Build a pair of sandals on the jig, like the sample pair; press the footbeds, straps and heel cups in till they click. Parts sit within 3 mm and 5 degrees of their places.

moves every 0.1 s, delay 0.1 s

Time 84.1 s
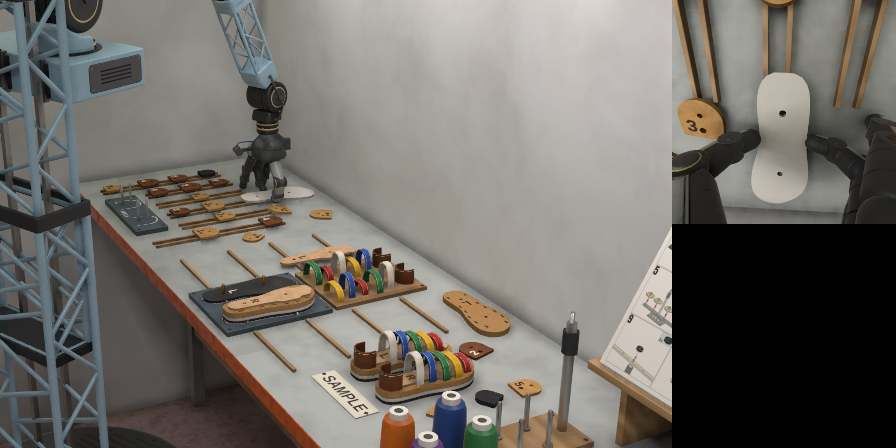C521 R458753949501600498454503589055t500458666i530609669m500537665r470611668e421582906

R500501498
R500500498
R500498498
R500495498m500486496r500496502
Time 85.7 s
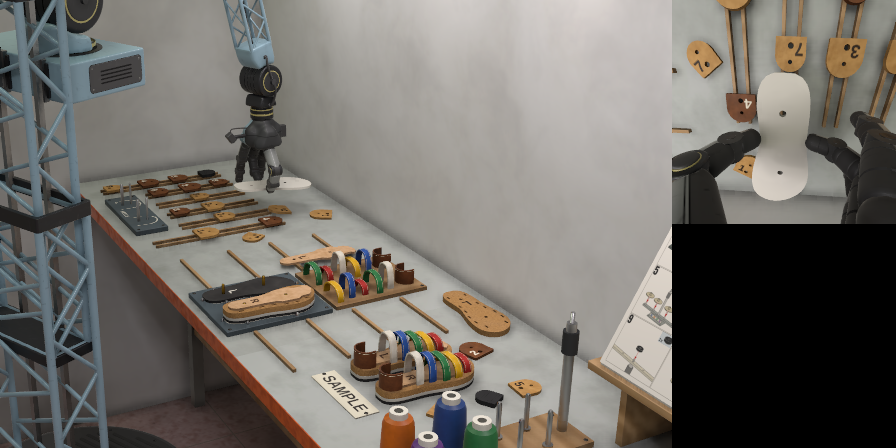C521 R456735917502600497454503589055t500458666i530595676m500537665r470595676e428555896

R497499441
R497499442
R496500441
R496499442
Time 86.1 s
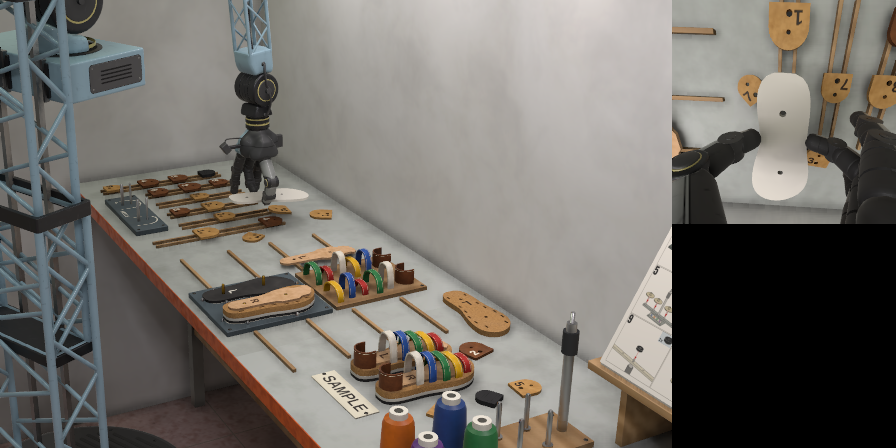C521 R455734893502600497454504589055t500458666i530595677m500537666r470595676e438550886

R496499441
R497499441500499500500
R496499441
R496499442e529500464
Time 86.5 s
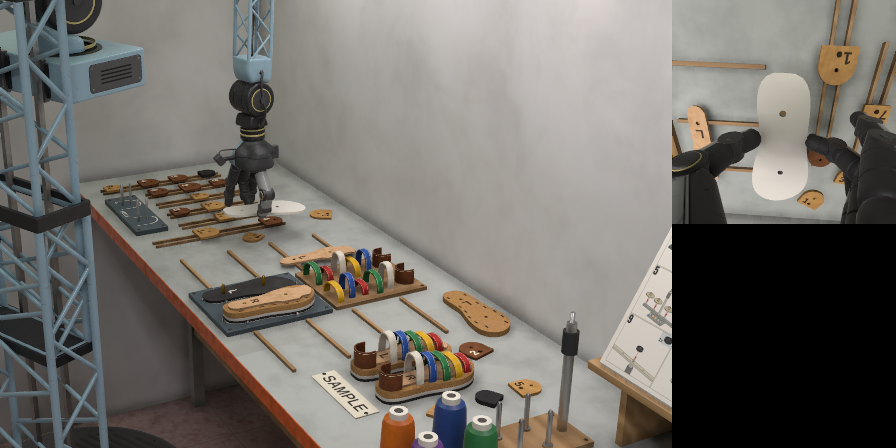C521 R454734869502600497453503588055t500458666i530595677m500537666r470595676e450549875

R496499442e529502462
R497500441e528503461
R497499441
R496499442
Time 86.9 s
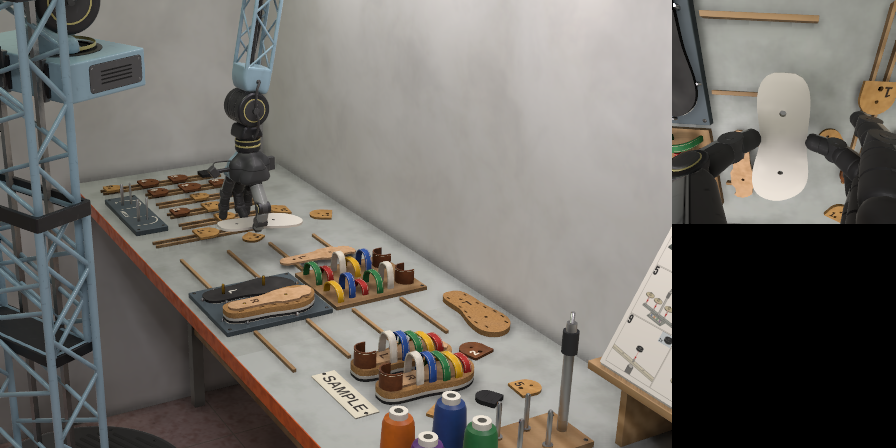C521 R453734843502600497453504588055t500458666i530595677m500537666r470595676e464549856

R496499442
R496499441t500513496
R497499441
R497500441
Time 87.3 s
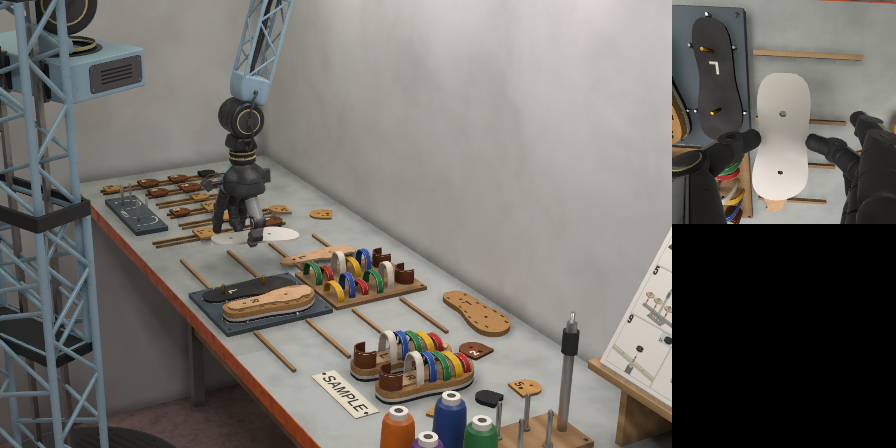C521 R452733819502600497453504588055t500459666i530595677m500537666r470595676e473551838

R496501442e519508448
R496505443
R497510447
R498517462
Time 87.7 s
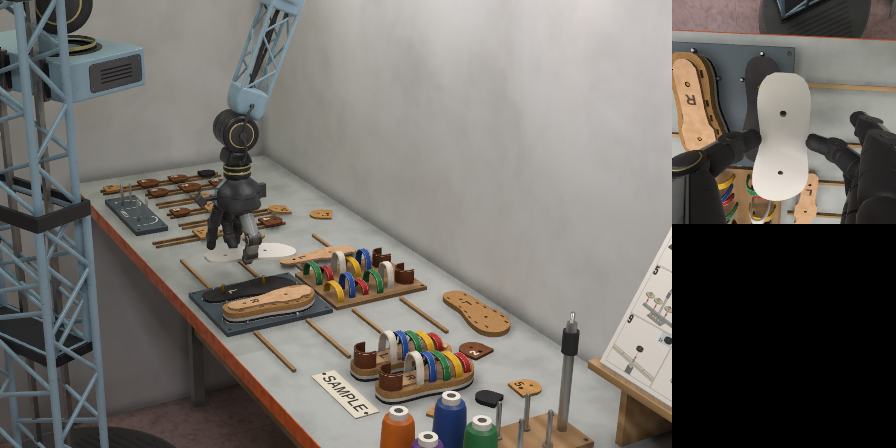C521 R451735799502600497453504588055t500459666i530595677m500538666r470595676e479554822

R499520479
R500515492
R500508497
hold
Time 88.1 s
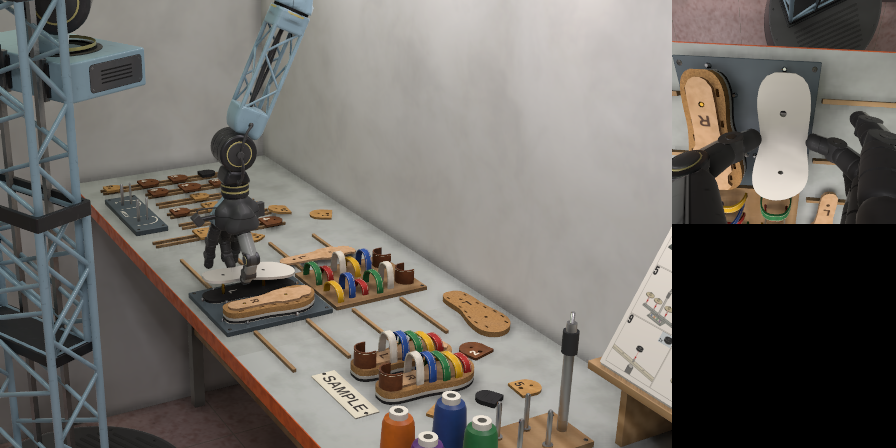C521 R451741790502600497453504588055t500459666i530595677m500538666r470595676e484562813

hold
hold
hold
R499500500
hold
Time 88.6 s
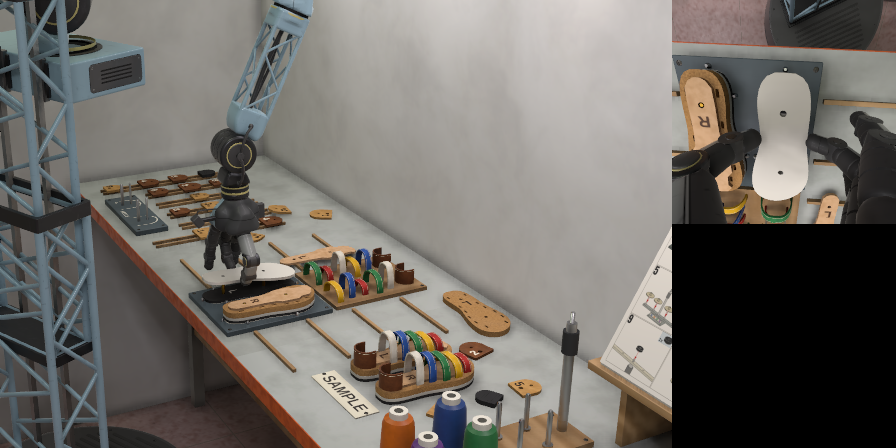C521 R451741790502600497453504588055t500459666i530595677m500538666r470595676e484563814

hold
hold
R500502499502500496500
R499505499503500493500
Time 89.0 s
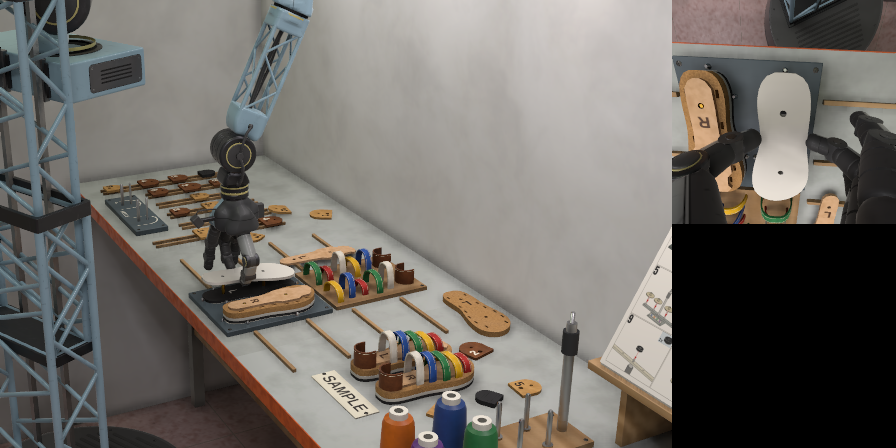C521 R451741790502600497453504588055t500459666i530595677m500538666r470595676e484563814

R498510499502500494500
R499513500
R500515500
R500514500
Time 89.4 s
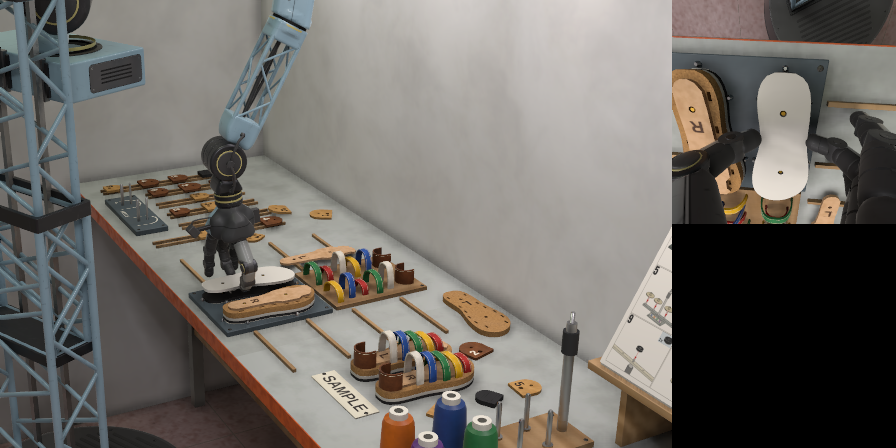C521 R451746790509600499453505588055t500459666i530595677m500538666r470595676e485569813

R500509500
hold
hold
hold
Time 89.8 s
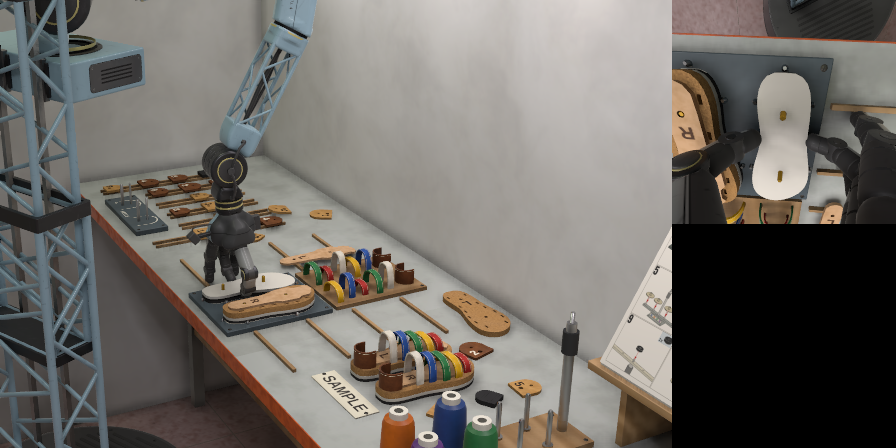C521 R451749790508600499453505588055t500459666i530595677m500538666r470595676e486573813

Rt500506498m500492499
R499499500t500501500m500499500
Rt500499501m500500501
R500498500m500500501
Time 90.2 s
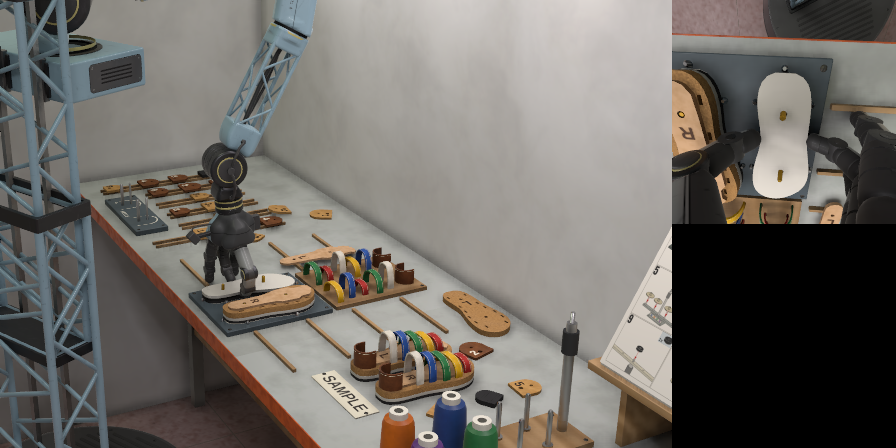C521 R451748790508600499453505588058t500458666i530595677m500539667r470595676e486573813

R500497500t500500502m500500502e500495498
R500495500t500499503m500500503
R500494499t500496507i500502499m500504508r500502499
R500495500t500494508i500516491m500507510r500515492
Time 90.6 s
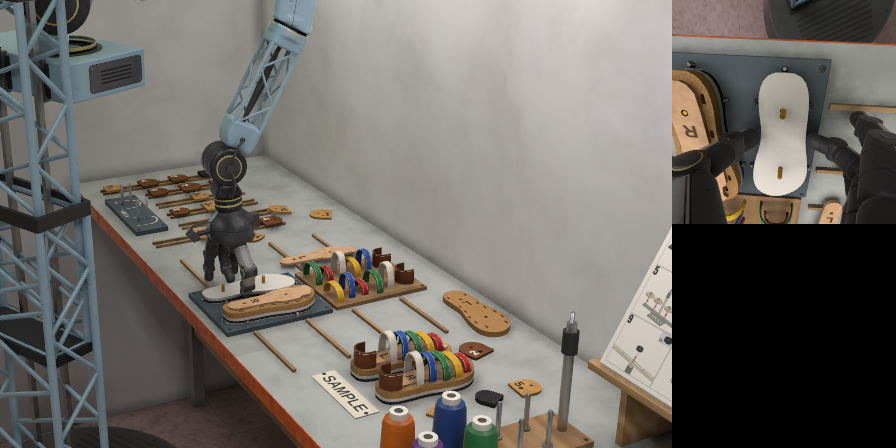C521 R450747790509600499453505588063t500455671i530595676m500541671r470595676e485571813

R500496500i500517491m500506507r500519489
R500496500t500497503i500516490r500519488
R500490500t500499500i500514490r500516489
R500484500i500511491r500511491
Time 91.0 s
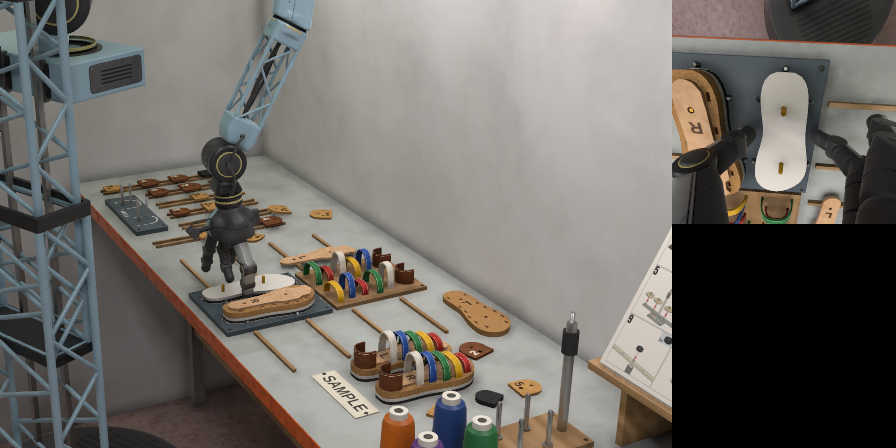C521 R451745790509600499453505588075t500450677i530613667m500547678r470615665e485570813

R500480500i500509492r500507494
R500482500
R500489500i500503497
Ri500502499r500501499
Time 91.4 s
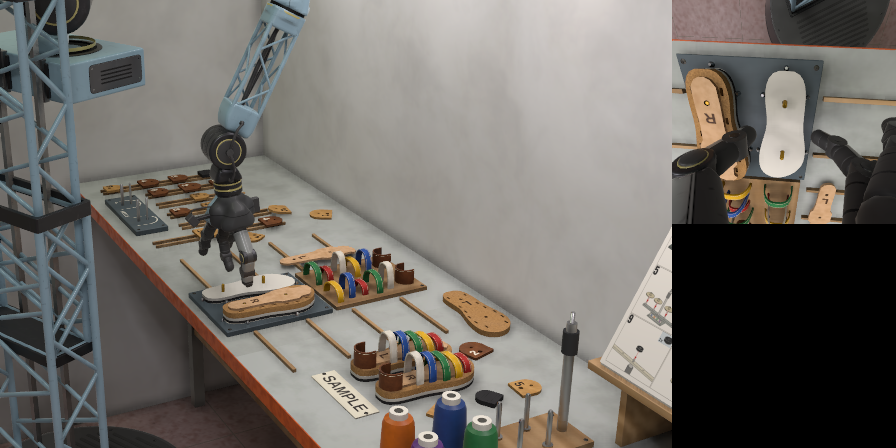C521 R451738790509600499453505588074t500450676i530623658m500547678r470624658e484563813

hold
hold
Rt500498501i500498502m500502500r500499501
Rt500487504i500490508m500513503r500491508
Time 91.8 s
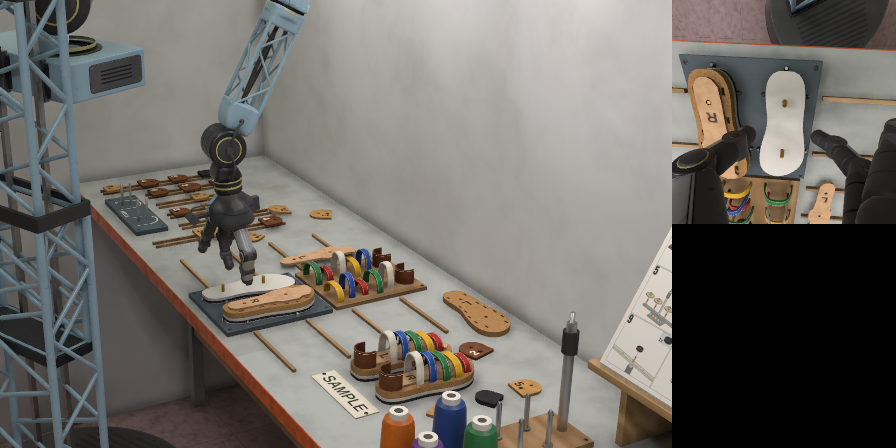C521 R451738790509600499453505588075t500450676i530625657m500548678r470624657e483561813

Rt500476504i500479515m500528503r500479515
Rt500466501i500476516m500531501r500471518
Rt500470498i500476513m500529497r500475514
Rt500482497
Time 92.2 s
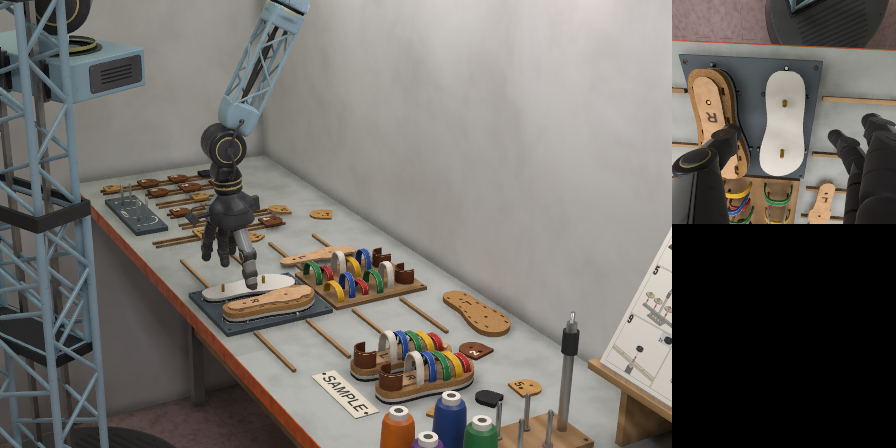C521 R451738790509600499453505588141t500418679i530599674m500581681r470597675e483562813

Rt500489497
Rt500495498i500497501m500503499
Rr500499500
Rt500502499i500496500m500497499r500496500
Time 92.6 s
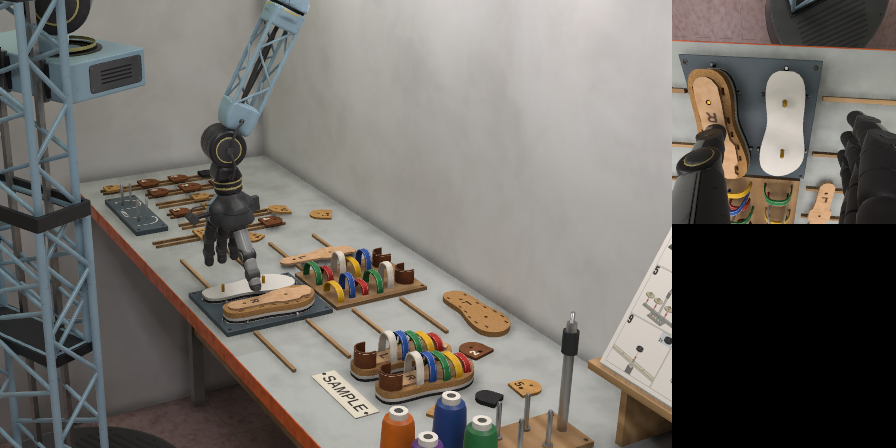C521 R451738790509600499453505588152t500408677i530591678m500590678r470591678e483562813

Rt500506500i500493501m500494500r500493500
Rt500509500i500490500m500491500r500491500
Rt500510500i500490500m500490500r500490500
Rt500509499i500490499m500490499r500490499
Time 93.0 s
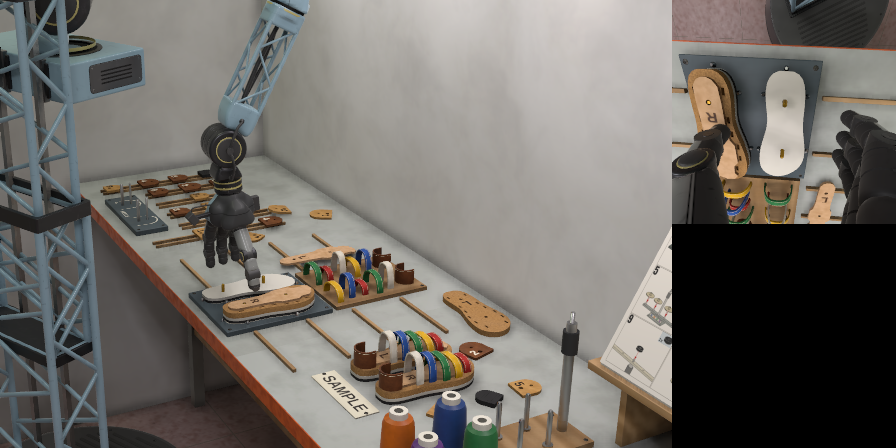C521 R451738790509600499453505588142t500416677i530581679m500581679r470582679e483562813

Rt500508499i500490499m500490499r500490499
Rt500506500i500490500m500490500r500490500
Rt500506499i500490500m500490500r500490500
Rt500507499i500489500m500489500r500489500
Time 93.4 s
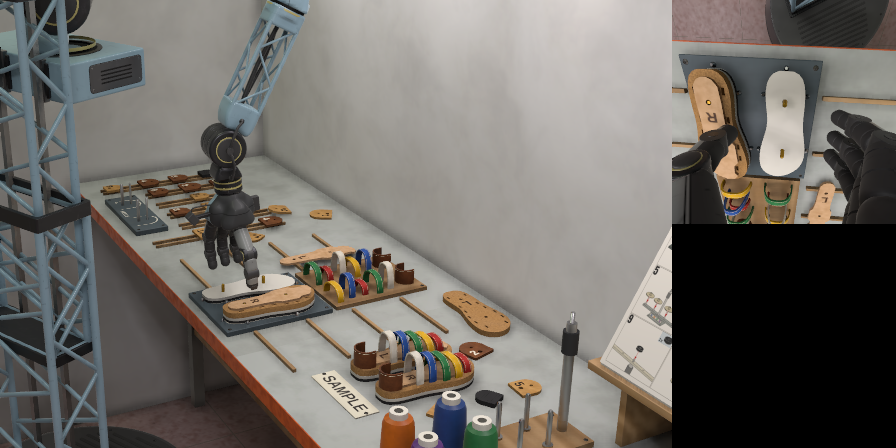C521 R451738790509600499453505588120t500425676i530569678m500568678r470569678e483562813

Rt500508499i500489500m500489500r500489500
Rt500509500i500489500m500489500r500489500
Rt500509500i500489500m500489500r500489500
Rt500510500i500488500m500488500r500488500
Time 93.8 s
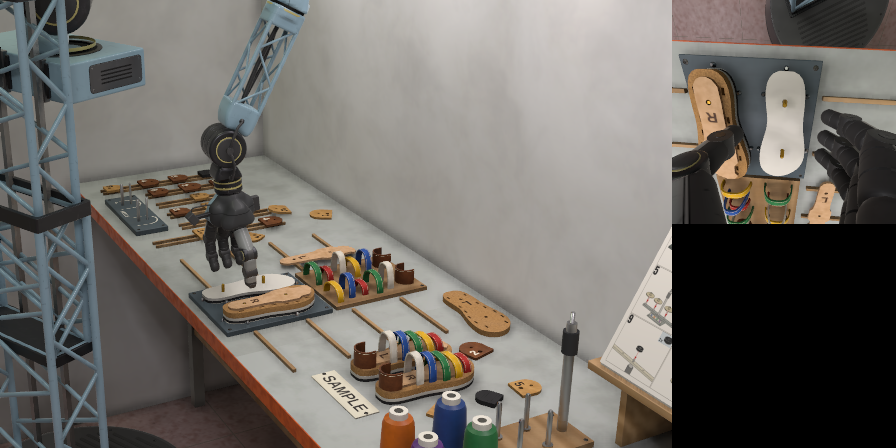C521 R451738790509600499453505588098t500434676i530555678m500555678r470555678e483562813

Rt500510500i500495500m500495500r500495500
Rt500510500i500495500m500495500r500495500
Rt500510500
Rt500504500i500499500m500499500r500499500
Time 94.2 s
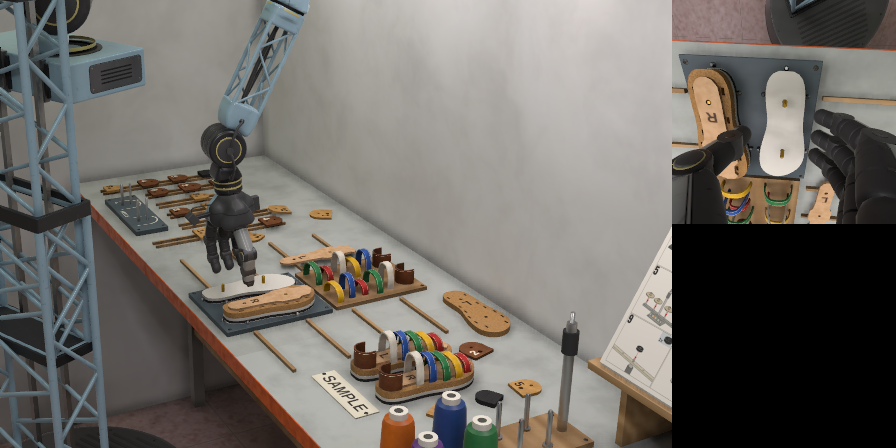C521 R451738790509600499453505588076t500446676i530546678m500546678r470546678e483562813

Rt500506500i500495500m500495500r500495500
Rt500501500i500499500m500499500r500499500
Rt500504500
Rt500509499i500497499m500497499r500497499
